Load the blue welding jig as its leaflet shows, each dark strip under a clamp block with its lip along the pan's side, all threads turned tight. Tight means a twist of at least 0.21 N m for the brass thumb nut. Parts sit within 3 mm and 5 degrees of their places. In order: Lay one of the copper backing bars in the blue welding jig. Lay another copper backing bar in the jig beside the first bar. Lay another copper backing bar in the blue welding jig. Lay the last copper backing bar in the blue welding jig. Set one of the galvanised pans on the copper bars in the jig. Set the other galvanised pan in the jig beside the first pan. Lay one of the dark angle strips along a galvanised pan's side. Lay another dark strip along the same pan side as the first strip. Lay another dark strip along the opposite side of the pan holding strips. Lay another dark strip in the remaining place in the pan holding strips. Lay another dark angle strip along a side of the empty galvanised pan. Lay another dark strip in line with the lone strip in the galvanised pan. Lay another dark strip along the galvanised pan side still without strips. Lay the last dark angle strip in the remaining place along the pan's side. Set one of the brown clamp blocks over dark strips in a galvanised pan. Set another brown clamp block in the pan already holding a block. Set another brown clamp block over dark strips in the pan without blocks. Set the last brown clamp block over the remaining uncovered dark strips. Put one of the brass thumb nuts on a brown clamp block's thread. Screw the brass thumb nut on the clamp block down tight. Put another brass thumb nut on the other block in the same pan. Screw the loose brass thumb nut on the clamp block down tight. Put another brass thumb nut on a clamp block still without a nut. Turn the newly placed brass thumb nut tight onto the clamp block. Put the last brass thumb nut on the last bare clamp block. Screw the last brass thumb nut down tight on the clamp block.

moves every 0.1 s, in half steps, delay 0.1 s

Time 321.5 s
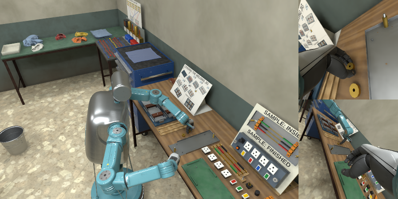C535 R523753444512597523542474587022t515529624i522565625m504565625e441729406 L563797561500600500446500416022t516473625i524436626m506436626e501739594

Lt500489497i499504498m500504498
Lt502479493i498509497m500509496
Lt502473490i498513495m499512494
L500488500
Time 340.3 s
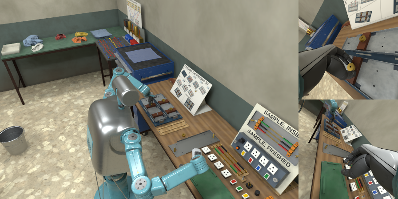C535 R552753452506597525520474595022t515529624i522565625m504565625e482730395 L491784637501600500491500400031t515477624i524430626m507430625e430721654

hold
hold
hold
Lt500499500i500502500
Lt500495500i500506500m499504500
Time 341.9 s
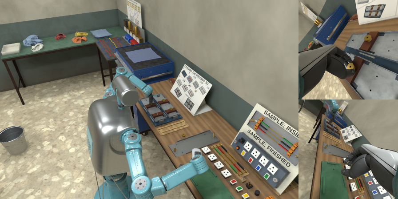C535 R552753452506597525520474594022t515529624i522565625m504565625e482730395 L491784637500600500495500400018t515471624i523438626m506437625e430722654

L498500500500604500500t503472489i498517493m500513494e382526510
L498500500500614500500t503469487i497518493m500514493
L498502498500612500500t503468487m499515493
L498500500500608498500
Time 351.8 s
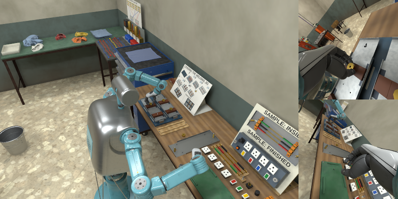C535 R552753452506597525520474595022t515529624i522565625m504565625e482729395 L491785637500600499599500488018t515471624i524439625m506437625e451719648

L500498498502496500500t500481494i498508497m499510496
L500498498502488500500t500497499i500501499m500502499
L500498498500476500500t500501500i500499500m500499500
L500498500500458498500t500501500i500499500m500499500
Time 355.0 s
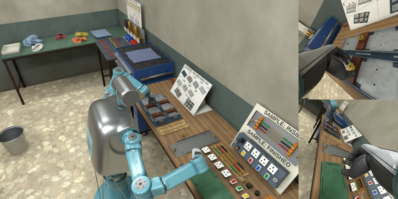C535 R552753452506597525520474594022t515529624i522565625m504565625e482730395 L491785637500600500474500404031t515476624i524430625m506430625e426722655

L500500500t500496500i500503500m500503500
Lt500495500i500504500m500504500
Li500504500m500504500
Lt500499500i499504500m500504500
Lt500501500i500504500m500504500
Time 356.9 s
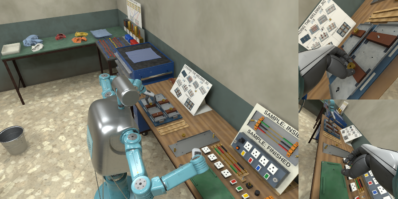C535 R552753452506597525520474594022t515529624i522565625m504565625e482730395 L490785637499600499400499496018t515470624i523437625m505438625e396733652

L500500500502590500500
L500500500500594500500
L500500498500598500500e553476515
L500500498500602500500
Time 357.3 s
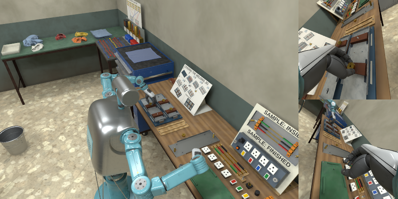C535 R552753452506597525520474594022t515529624i522565625m504565625e482729395 L491785637500600500420500559017t515470624i523436626m505438625e402730654

L500500498500610500500e588466513
L500500498500616500500
L500500498500618500500
L498500498500618500500e608480492
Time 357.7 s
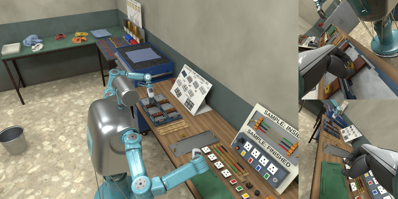C535 R552753452506597525520474595022t515529624i522565625m504565625e482730395 L491785637500600500488500599017t515470624i523436626m505438625e423725655

L498502498502618500500
L498502498502618500500
L498502500502618500500e583490478
L498502500502618500500
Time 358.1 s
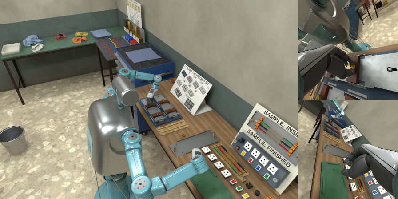C535 R552753452506597525520474595022t515529624i522565625m504565625e482730395 L491785637501600499567500574017t515470624i523437626m505439625e442723652

L498502500502618500500e551486479
L498502500502612500500
L498500500502598500500
L498500502502572500500e509490494
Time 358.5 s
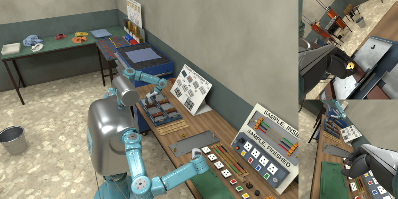C535 R552753452506597525520474594022t515529624i522565625m504565625e482730395 L491785637500600499600500504017t515470624i523437626m505439625e450720648

L498502502500536500500
hold
hold
L498498502502494500500t502474491i499514495m500510496
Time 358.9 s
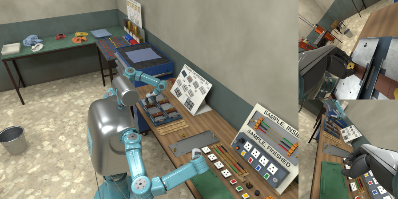C535 R552753452506597525520474594022t515529624i522565625m504565625e482730395 L491785637500600499599500487017t515470624i523437626m505439625e451719648

L498498502502486500500t500490497i500506498m500504498
L498498502500474498500t500501500i500499500m500499500
L500498502500458498500i499498500
L500498502502426500500t501501500i499498500m500499500e487506506
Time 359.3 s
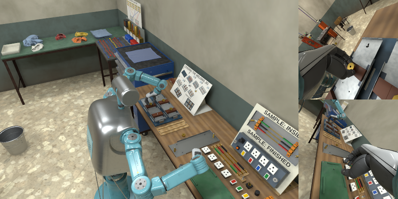C535 R552753452506597525520474594022t515529624i522565625m504565625e482730395 L491785637500600499600500505022t513473624i523436626m505437625e450720649

L500500500502398500500t501501500i499497500m500498500
L500500500500384500500t501503499i500495500m500496499e456508518
L500500500498382498500t501503500m501494500
L500500502500380498500i501498500m501496500
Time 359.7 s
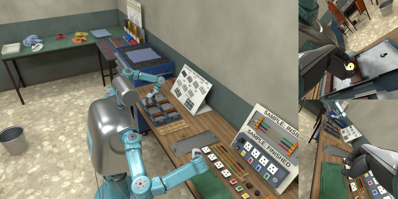C535 R552753452506597525520474594022t515529624i522565625m504565625e482730395 L491785637500600500567500574029t515476624i523431626m505433625e442722652

L500500502500380500500e410508521
L498500500498382500500
L500498500498382498500t500499500
L500498500500382498500
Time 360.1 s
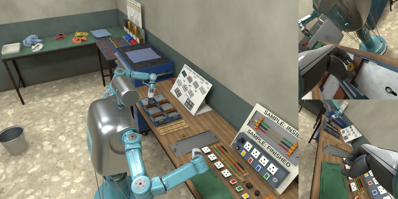C535 R552753452506597525520474594022t515529624i522565625m504565625e482729395 L490785637499600500487500599031t515477624i524430626m506431625e422725655

L500498500500382498500
L500500498500388498500
L500498498500394498500
L500498498500400498500
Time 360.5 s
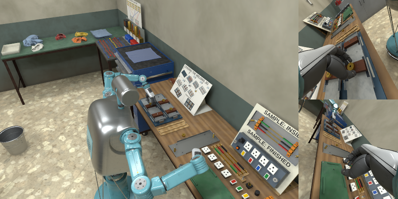C535 R552753452506597525520474594022t515529624i522565625m504565625e482729395 L490785637499600501418499558030t515476624i524430626m506431625e402730654

L500498498500406498500
L500500498500408498500
L502500500500408498500
L502498500500408500500
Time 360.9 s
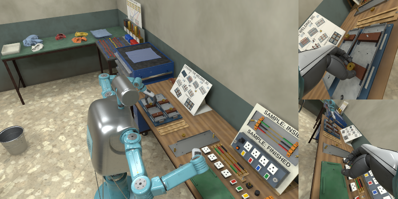C535 R552753452506597525520474594022t515529624i522565625m504565625e482729395 L490785637500600500400500494030t515476624i524430626m506431625e395733652

L502500500500406500500
L502500502500402500500
L502500502500396500500e592468519
L500500500500388500500
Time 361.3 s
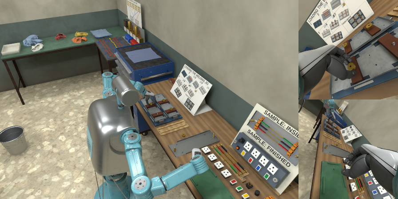C535 R552753452506597525520474595022t515529624i522565625m504565625e482729395 L490785637499600499428499431030t515476624i524430626m506431625e408729655

L500500500502386500500e629456504
L500504500500398502500e622462491
L500500502502420502500
L500500500500456502500
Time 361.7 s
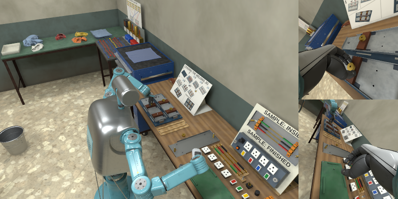C535 R552753452506597525520474595022t515529624i522565625m504565625e482730395 L491785637501600500491500400030t515476624i524430626m506431625e431722654

L500500500500484502500
hold
L500500500
Lt500499500i500502500
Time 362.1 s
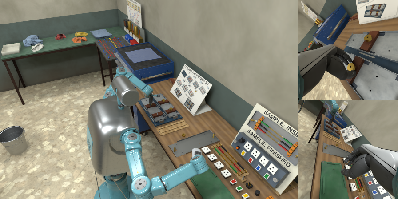C535 R552753452506597525520474594022t515529624i522565625m504565625e482730395 L491785637500600500498500400030t515476624i524430626m506431625e433722654

Lt500495500i500506500m500504500
hold
Lt500496500i500506500m500504500
Lt500501500m500504500
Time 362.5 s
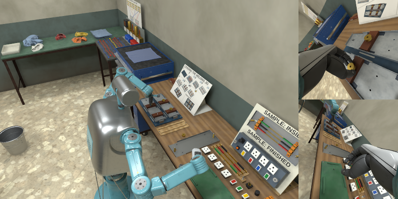C535 R552753452506597525520474594022t515529624i522565625m504565625e482730395 L491785637500600500498500400022t515473625i524436626m506435625e433722654

Li500501499m500504500
Lm500505500
Lt501490498i499506499m500502499
Lt502479494i498512497m500507496
Lt502474492i498515496m500510495
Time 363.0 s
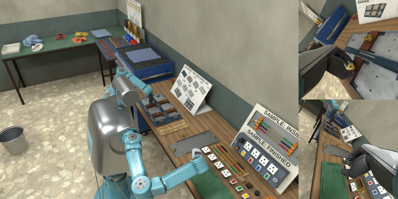C535 R552753452506597525520474594022t515529624i522565625m504565625e482730395 L491785637500600500498500400020t515473624i524437626m506437625e433722654

L500500500500502500500t503477492i498514495
L500500500500532500500
L500500500500574500500e421512511
L500500500500602500500
